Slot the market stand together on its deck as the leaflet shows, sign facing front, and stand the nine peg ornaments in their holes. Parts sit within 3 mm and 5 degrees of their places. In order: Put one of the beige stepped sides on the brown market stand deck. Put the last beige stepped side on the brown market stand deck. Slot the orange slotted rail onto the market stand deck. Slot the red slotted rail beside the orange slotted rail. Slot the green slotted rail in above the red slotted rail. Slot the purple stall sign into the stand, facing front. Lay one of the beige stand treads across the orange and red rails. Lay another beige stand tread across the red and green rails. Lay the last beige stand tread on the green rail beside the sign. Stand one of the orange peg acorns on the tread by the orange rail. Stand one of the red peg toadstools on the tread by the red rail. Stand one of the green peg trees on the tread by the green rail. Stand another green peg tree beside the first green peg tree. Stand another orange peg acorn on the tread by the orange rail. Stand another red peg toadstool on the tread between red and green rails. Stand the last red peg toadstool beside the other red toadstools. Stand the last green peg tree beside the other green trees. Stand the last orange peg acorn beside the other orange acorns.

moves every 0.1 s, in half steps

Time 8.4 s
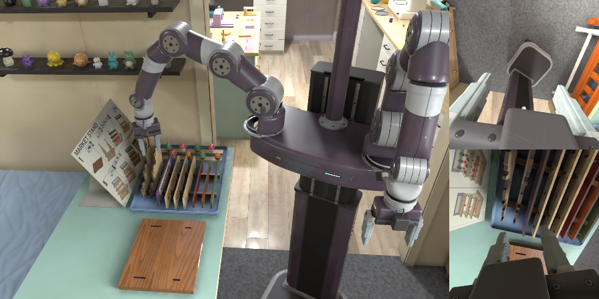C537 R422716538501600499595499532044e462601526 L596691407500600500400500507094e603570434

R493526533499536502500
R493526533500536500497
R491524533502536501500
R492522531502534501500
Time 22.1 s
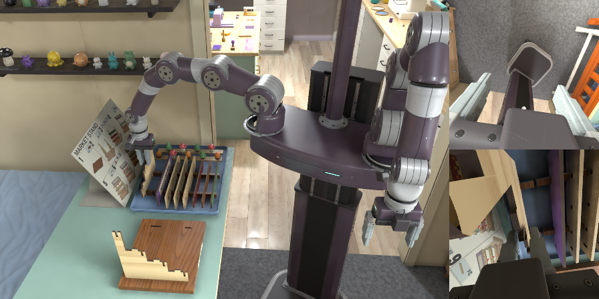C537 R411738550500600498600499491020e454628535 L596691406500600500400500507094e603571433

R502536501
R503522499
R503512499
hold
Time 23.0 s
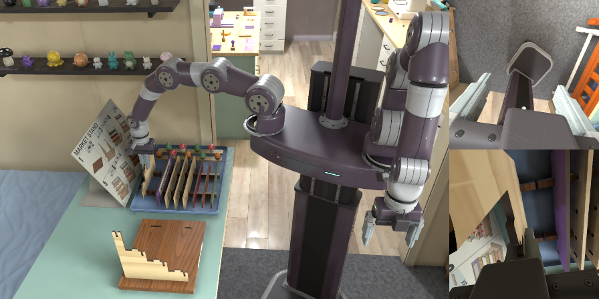C537 R411744550500600499600500491005e453633535 L596691406500600500400500507094e603571433

hold
R503486499
R503462499
R504434493500494500500
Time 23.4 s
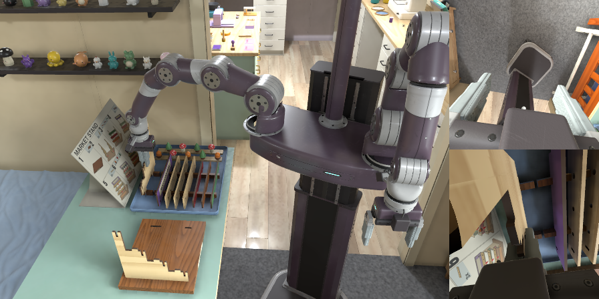C537 R411738550500600499600500492006e454629535 L596691407500600500400500507094e603571433

R512412483500488500500
R522412467501478498500
R526430454501470498500
R528454448499464497500
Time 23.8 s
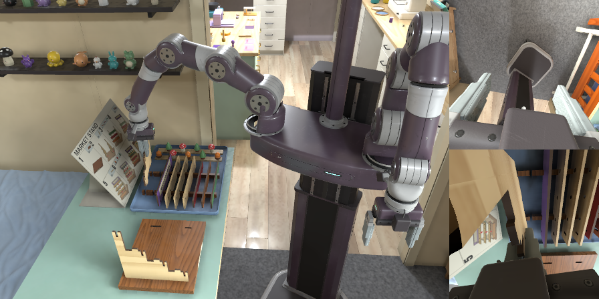C537 R415721542500600499599500510006e457612530 L596691406500600500400500507094e603571433

R529474444499462497500
R529488444498462499500
R529496444498462499500
R529500444500462500500
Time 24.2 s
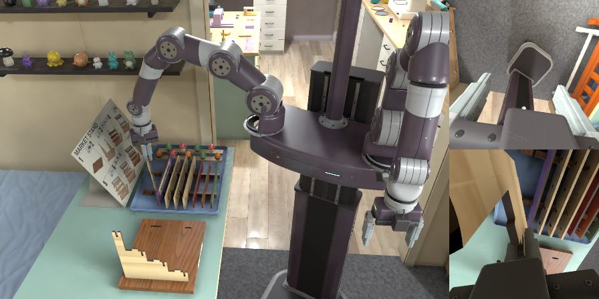C537 R421719530500600499592500538006e459604523 L596691406500600500400500507094e603571433

R531502445500462500500
R531500447500462500500
R531500447500462500500
R529500446498462499500
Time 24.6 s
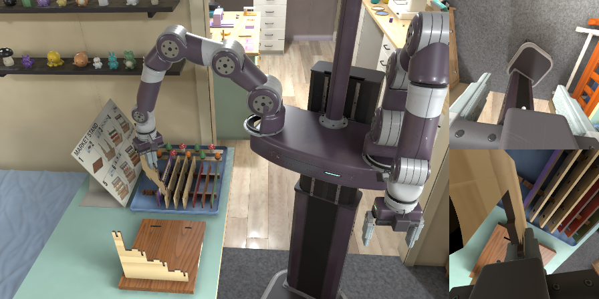C537 R427719518500600500577500563006e461601516 L596691406500600500400500507094e603571433

R529502444499462497500
R529502446501462498500
R531502447500462500500
R529500446497462501500
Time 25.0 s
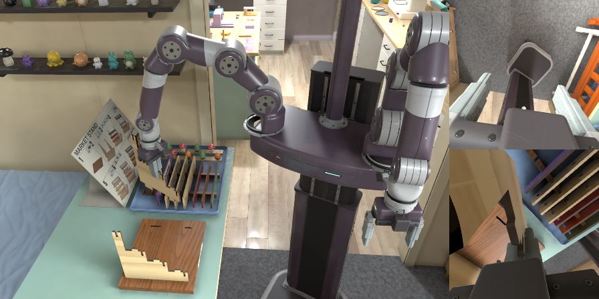C537 R433719507501600500556500583006e462599508 L596691406500600500400500507094e603571433

R529500446498462499500
R531502447500464500500
R531504447500464500500
R529512446500462500500
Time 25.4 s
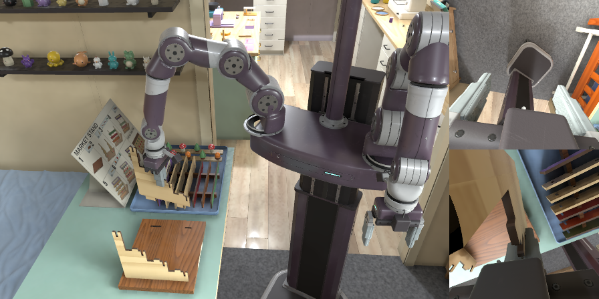C537 R439720495501600500530500595006e464597500 L596691406500600500400500507094e603571433

R529526446498462499500
R526548454498468499500
R517570468500478500500
R508570484499488502500
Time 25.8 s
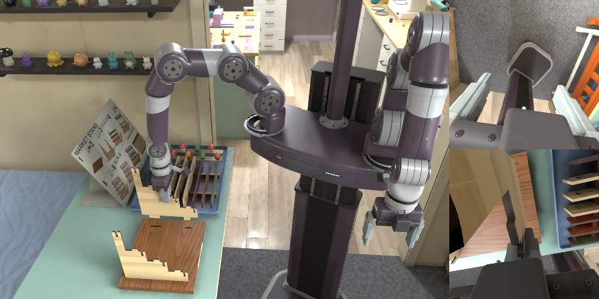C537 R444731486502600501509499600006e461605491 L596691406500600500400500507094e603571433

R502552494
R502528501
R506510502500500500500
R504502501
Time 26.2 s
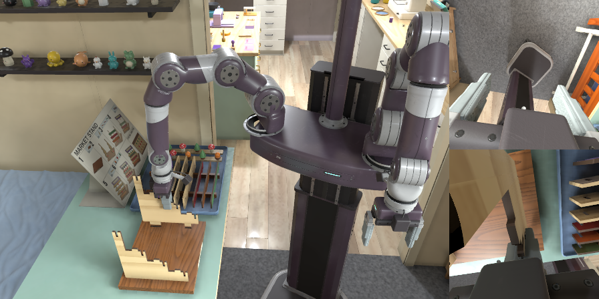C537 R444737486501600500508500600006e459611490 L596691406500600500400500507094e603571433

hold
hold
R499510502
R499516502
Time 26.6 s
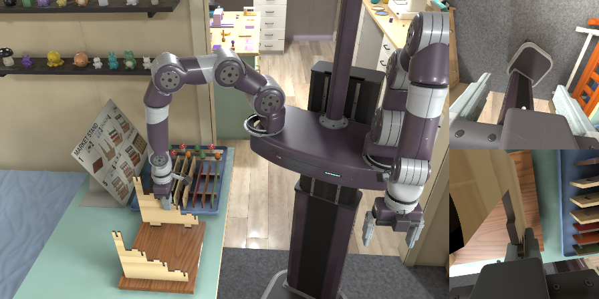C537 R444738486501600500508500600006e459612490 L596691406500600500400500507094e603571433

R499514502
R502510501
R504508501
R502508501
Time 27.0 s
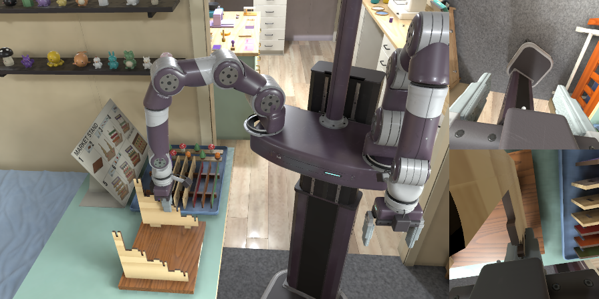C537 R444740486501600500508500600006e458614490 L596691406500600500400500507094e603571433

hold
hold
R502500501
hold
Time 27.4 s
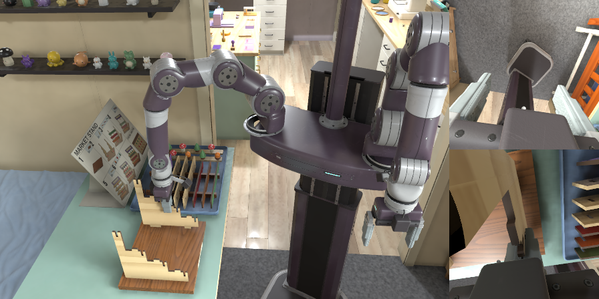C537 R443741486501600500508500600006e458615490 L596691406500600500400500507094e603571433

R502502501
R502506501
R502510501
R502514501
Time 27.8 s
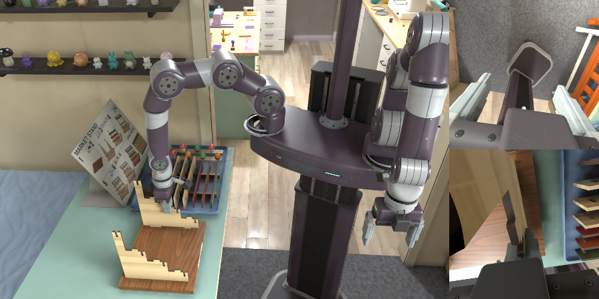C537 R443742486501600500508500600006e457616490 L596691406500600500400500507094e603571433

R502514501
hold
hold
R502504501500500500514
hold
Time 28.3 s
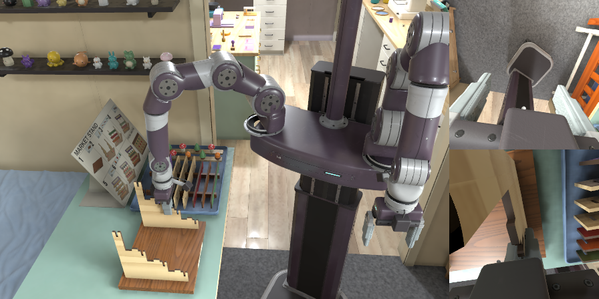C537 R444743486501600500508500600014e457618489 L596691406500600500400500507094e603571433

hold
R501500503
R503496503
R504476501
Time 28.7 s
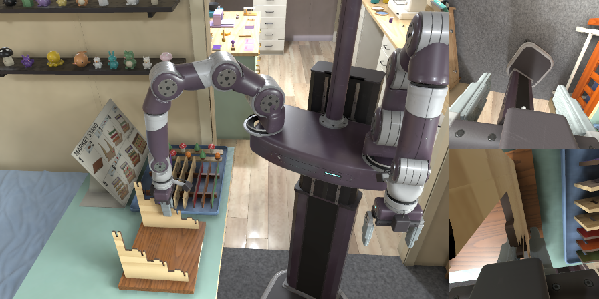C537 R444743486501600500508500600020e457618490 L596691406500600500400500507094e603571433

R505452504499502502503
R513440517500512500500
R519440532500524500504
R522458541500532500500
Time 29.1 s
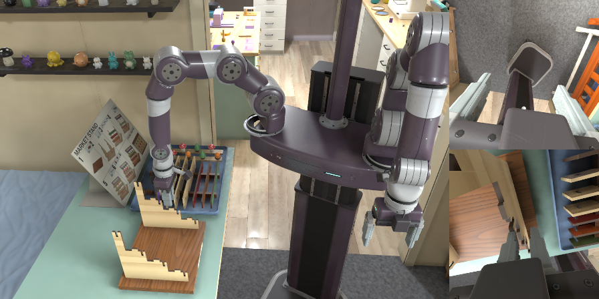C537 R445733488501600500514500599020e461606493 L596691406500600500400500507094e603571433

R524482548500536500505
R525502551501538498500
R526510549501536498500
R526512549500536500500
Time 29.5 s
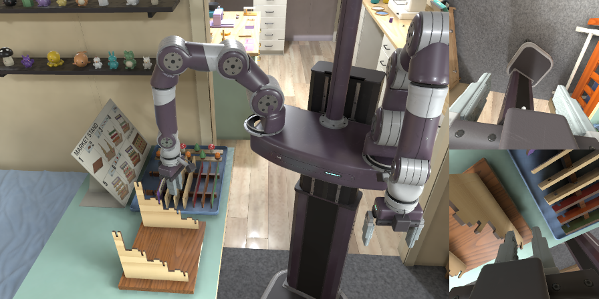C537 R450730500501600500543500590025e462603501 L596691406500600500400500507094e603571433

R524512548500536500504
R526514549500538500500e517508544 Le502498501
R528514549500538500500e526510542 Le500498500
R528514548500536500500
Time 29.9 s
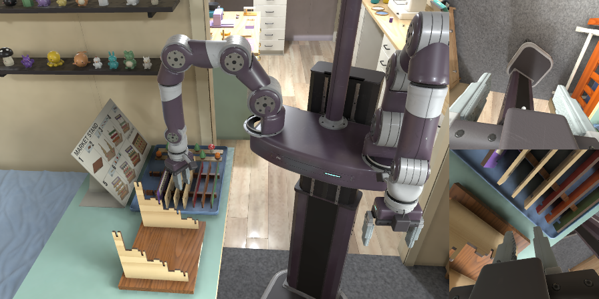C537 R454732509501600500564500576029e465606510 L596691406500600500400500507094e603571433

R526514547500536500504
R528516548500536500500
R526514549500536500500
R526514547500536500500
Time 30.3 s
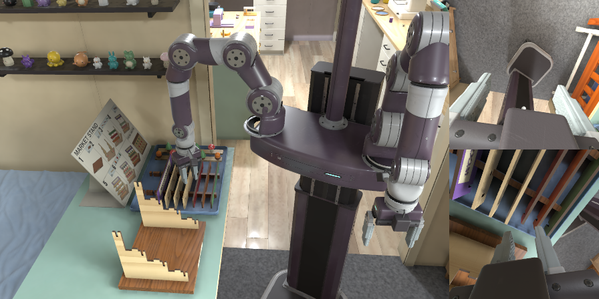C537 R460735521501600500585499553033e469608519 L596691406500600500400500507094e603571433

R528514548499538502503
R529514546499536502500
R528514548500536500500
R526514547502536501500
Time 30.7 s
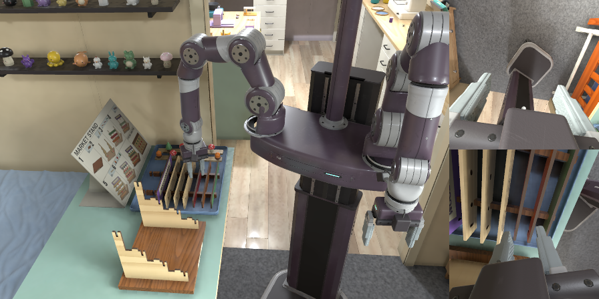C537 R466737531501600499596500528036e476611528 L596691406500600500400500507094e603571433

R524516546502536501504
R524516546501536498500
R525514544501534498500
R520510534502528501500
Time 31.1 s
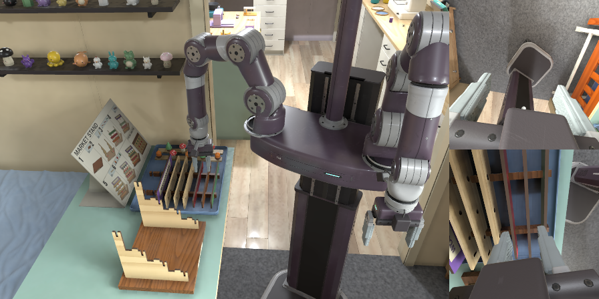C537 R470740542501600498600499501040e479614537 L596691406500600500400500507094e603571433

R516508522502520501500
R509506510
hold
hold
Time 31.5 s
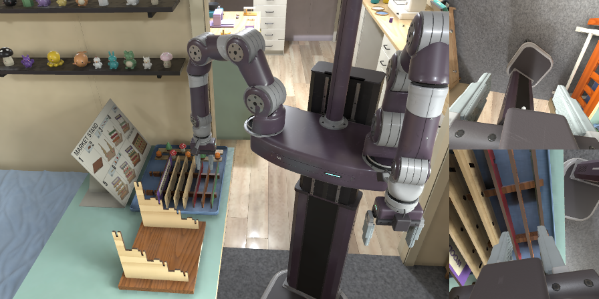C537 R472741545501600499600499492040e480615540 L596691407500600500400500507094e603571433

hold
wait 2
R501502498
hold
hold
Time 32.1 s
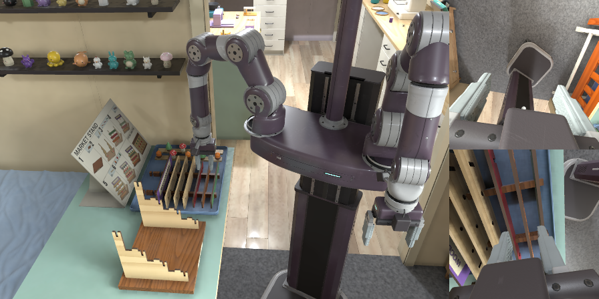C537 R472741545501600499600499492040e479615540 L596691407500600500400500507094e603571433

hold
R503518499500500500490
R503538499500500500480
R503556499
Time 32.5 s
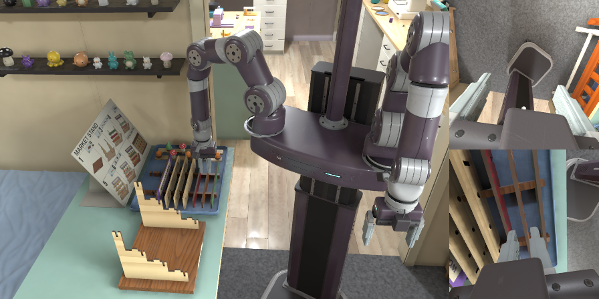C537 R472745545501600499600499492020e479619540 L596691406500600500400500507094e603571433

R500566500
R501564498
R501552498
R502536501
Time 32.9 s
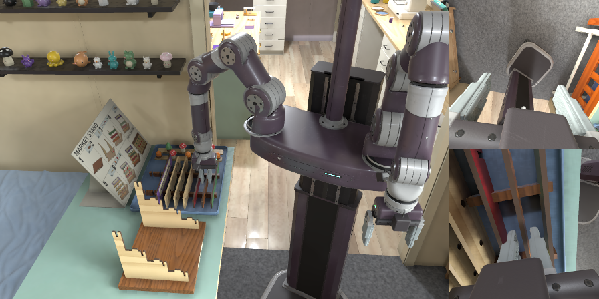C537 R472758544501600499600499492020e479632540 L596691407500600500400500507094e603571433

R502522501
hold
R501504498
hold
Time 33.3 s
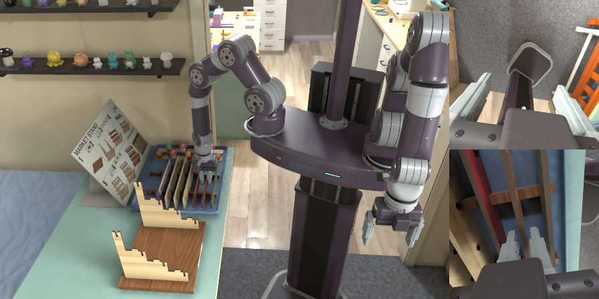C537 R472761544501600499600499492020e479635540 L596691407500600500400500507094e603571433

hold
R500500500500502500480
hold
hold
